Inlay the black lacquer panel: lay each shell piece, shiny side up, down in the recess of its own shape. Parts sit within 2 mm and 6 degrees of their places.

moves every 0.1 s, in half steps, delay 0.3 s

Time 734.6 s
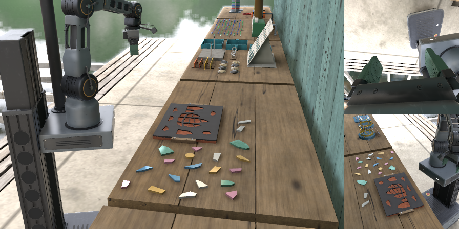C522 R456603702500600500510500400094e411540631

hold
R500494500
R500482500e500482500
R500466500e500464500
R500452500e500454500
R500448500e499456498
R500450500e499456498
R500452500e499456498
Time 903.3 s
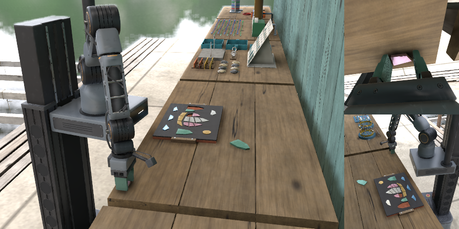C522 R460670517500600500477500403047e447544553

hold
R500500500500500500493
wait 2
R501478502500498500500
R506456510500492500500
R520448540500474500500
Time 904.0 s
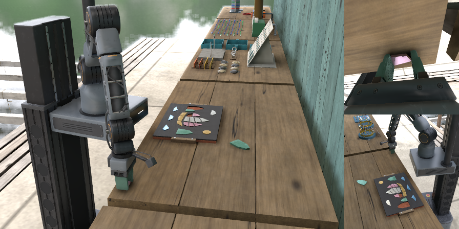C522 R460670517500600500477500403039e447544553

R536456570500454500500
R551474595500438500500
R558490610500430500500
R561500615500426500500
R562500617502426499500
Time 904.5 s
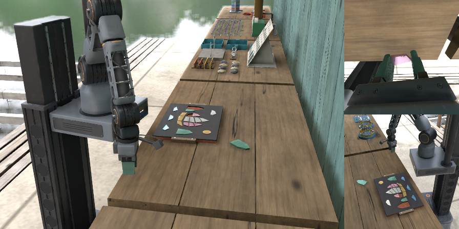C522 R467659530500600500506500400039e449535565

R561500618502428499500
R559502619502428499500
R559502619502428499500
R556500618502432499500
R554500619502432499500
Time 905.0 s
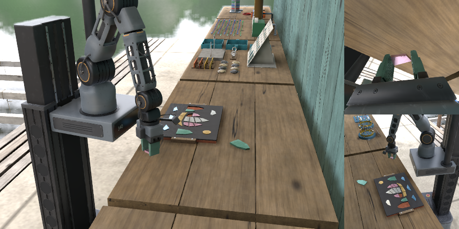C522 R483659560500600499566500425039e460531580

R553500620503432501500
R551500621503432501500
R549500622502432499500
R548502623502430499500
R546502624502430499500
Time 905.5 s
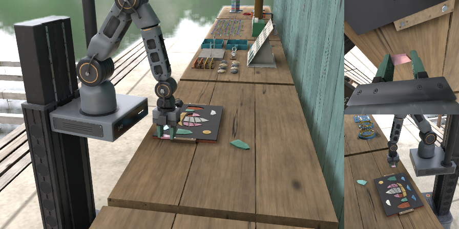C522 R497659591499600500597500477039e468530598

R547502626503428501500
R545500627503428501500
R544500625500426500500
R541502625500426500500
R540502619502428499500
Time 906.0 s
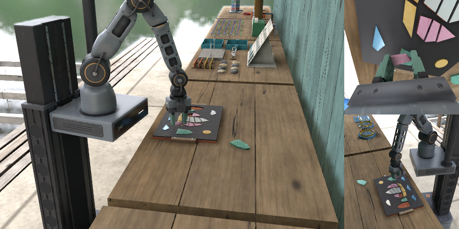C522 R509659624500600500592500540039e473534617

R538502608503434501500
R532506591503444501500
R525512571500456500500
R517520546500472500500
R509524523502486499500
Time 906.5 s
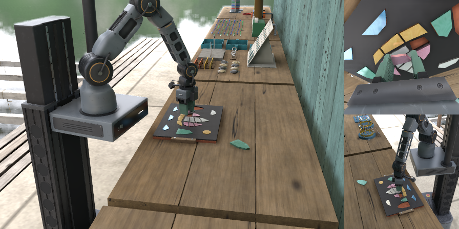C522 R518660650500600499556501583039e475539629

R504516507502494499500
R501506502
hold
hold
R500504500
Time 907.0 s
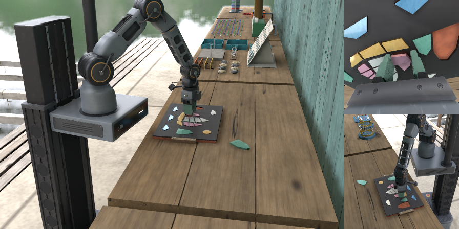C522 R521664659500600500540500592039e479545636

R500508500
R500508500
R500506500
R500504500
R500504500
hold
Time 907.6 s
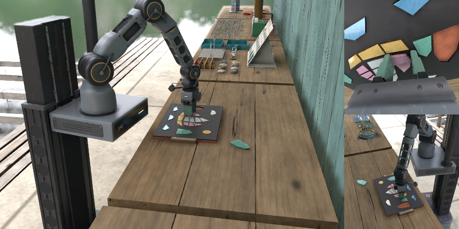C522 R521665659500600500540500592039e479546636

hold
R500500500500500500510
R500500500500500500508
hold
hold
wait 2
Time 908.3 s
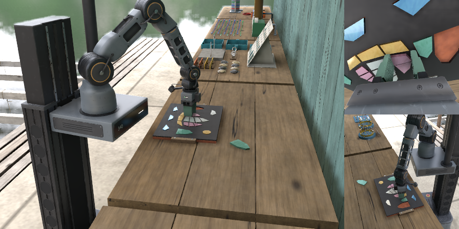C522 R521666659500600500540500592040e479546636

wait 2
R499492498
R501484497
R509478488500504500500
R517478473500508500511
R533484447500512500500
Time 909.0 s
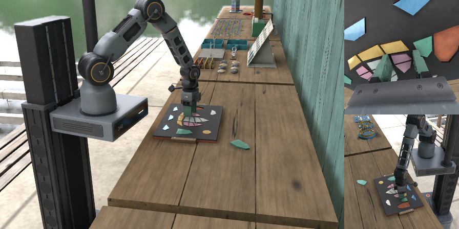C522 R521665659500600500540500592047e479546636

R548492421500518500500
R559498405501524502500
R564500397500526500500
R566500394500526500500
R568500393500524500500
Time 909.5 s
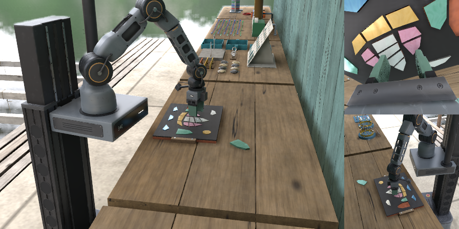C522 R531661643500600500552500585058e482544627

R566500394500524500500
R566500394497526499500
R566500394497526499500
R565502396499526498500
R562502403500524500500
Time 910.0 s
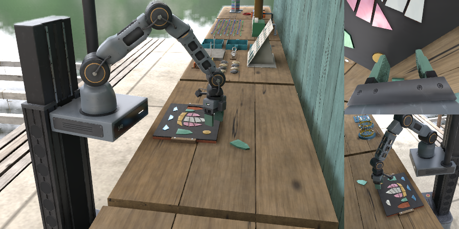C522 R548661615500600500570500571058e490550612

R556502412500522500500
R547504427499518498500
R537508442499514498500
R524514462498508501500
R512518481500504500500
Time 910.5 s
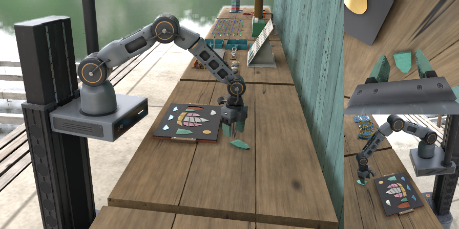C522 R563661591500600500583500555058e496560599

R503514493
hold
hold
R500500500
R500502500500500500494
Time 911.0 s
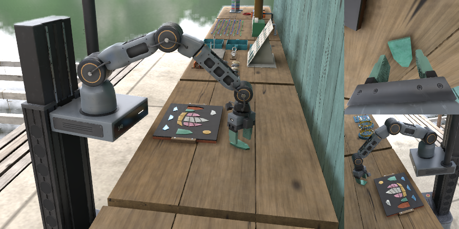C522 R566665585500600500585500552058e498565596

R500510500
R500518500
R500522500
R500518500
R500512500
R500508500
hold
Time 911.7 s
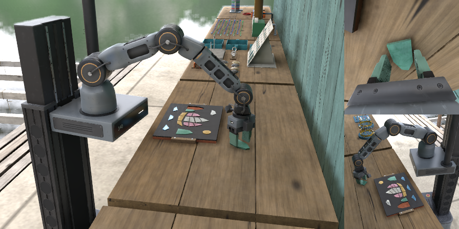C522 R566668585500600500585500552052e499568596

hold
R500498500500500500493
hold
hold
hold
R500500500500500500493
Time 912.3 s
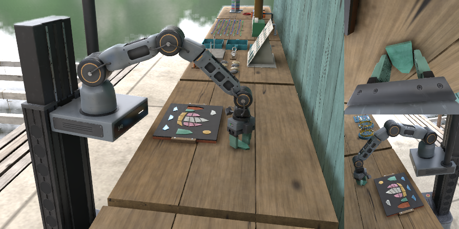C522 R566669585500600500585500552052e500569596

hold
R500500500500500500493
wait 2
R499478503
R496456512500498500500
R482448544500490500500
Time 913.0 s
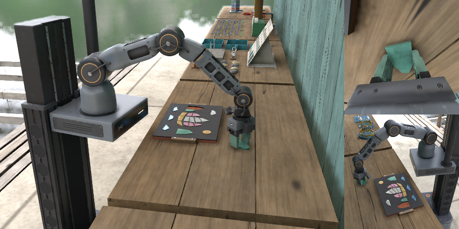C522 R566669585500600500585500552044e500569596

R467458576498482501500
R458476603498476501500
R452490616500474500500
R449498623502472499500
R449498623500470500500
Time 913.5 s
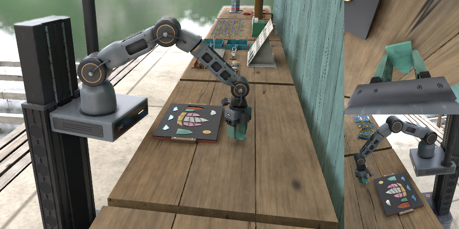C522 R562660597500600499581500559044e495557604

R449500623501470502500
R449500623501472502500
R449500623501472502500
R451500622500472500500
R451500622502472499500
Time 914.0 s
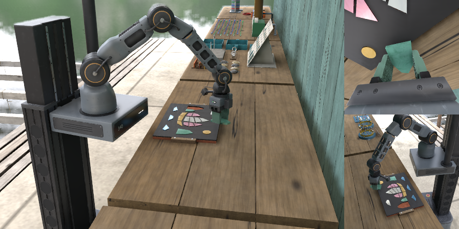C522 R549660629500600500563500578044e489550620

R451500622502472499500
R451498615501472502500
R456500604501474502500
R465506587501480502500
R471512572500484500500
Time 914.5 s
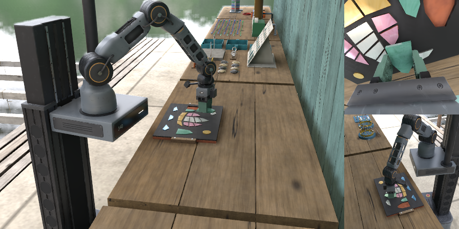C522 R536660661501600500541500591044e482549637

R482516546502490499500
R490520522502494499500
R498514508
R499506503
hold
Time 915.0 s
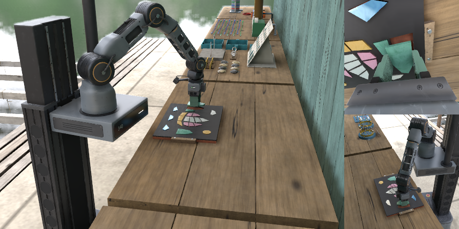C522 R528662680500600500527500596044e480553646

hold
R500504500
R500508500
R500508500
R500506500
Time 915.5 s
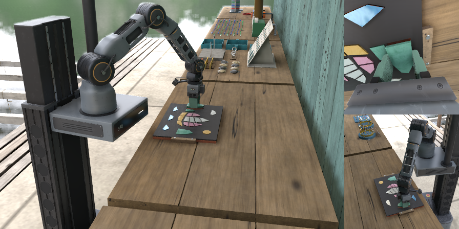C522 R528664680500600500526500597044e480553646

R500504500
R500504500
hold
hold
hold
